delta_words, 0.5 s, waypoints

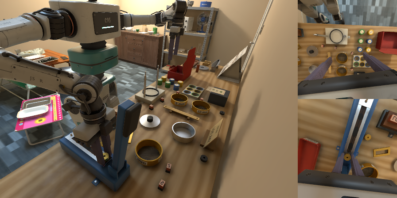R -130 441 328, 6 100 -3, 41 0 91, 27. L 165 236 931, 0 100 0, 38 0 93, 128. Base. Camera 524, 3 52 85, 100 -5 0

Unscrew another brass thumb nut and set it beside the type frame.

R left 1 down 1 tipnear 4 ccw 63 tipleft 2 close 4 L right 0 B500500500
